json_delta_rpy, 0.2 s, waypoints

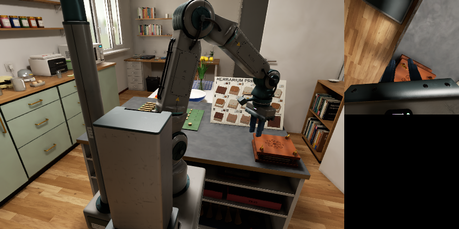R 300 -309 166, 0 0 -100, 83 56 0, 28. Base. Camera -454 -163 560, 88 24 -42, 26 -96 -1

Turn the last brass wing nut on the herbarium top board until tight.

{"done": true}
